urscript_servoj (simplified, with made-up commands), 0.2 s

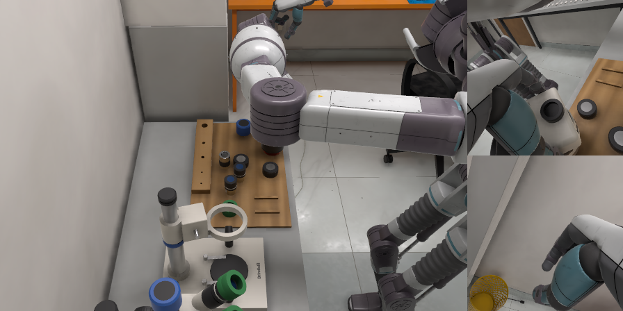R joints 125 121 -106 130 -118 48 -152, 441 -600 1054, 18 -3 -98, 97 -17 18, 15, tips 22 33 154, 23 83 155, 9 55 93. L joints 108 -7 -98 85 114 -109 -121, 487 -205 1000, 10 11 -99, 79 -61 1, 93, tips 22 -2 154, 34 -116 154, 9 -116 154. Torso joints 499. Base. Camera 618 868 1893, 0 -71 -70, -100 1 0
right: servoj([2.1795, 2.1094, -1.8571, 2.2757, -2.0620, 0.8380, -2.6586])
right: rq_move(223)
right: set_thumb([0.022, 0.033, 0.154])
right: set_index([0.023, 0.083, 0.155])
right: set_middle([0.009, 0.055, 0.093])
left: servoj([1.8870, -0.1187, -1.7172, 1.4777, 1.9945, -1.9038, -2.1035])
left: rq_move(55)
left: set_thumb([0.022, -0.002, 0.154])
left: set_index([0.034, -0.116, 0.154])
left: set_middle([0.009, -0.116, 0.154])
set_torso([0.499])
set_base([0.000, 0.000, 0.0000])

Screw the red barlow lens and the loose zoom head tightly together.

right: servoj([2.1809, 2.1081, -1.8538, 2.2751, -2.0592, 0.8389, -2.6588])
right: set_thumb([0.021, 0.033, 0.154])
left: servoj([1.9310, -0.1541, -1.7642, 1.5799, 1.8209, -1.9704, -2.4443])
left: rq_move(87)
left: set_thumb([0.024, -0.044, 0.151])
left: set_index([0.033, -0.094, 0.155])
left: set_middle([0.008, -0.094, 0.152])
set_torso([0.497])
set_base([0.000, 0.000, 0.0001])
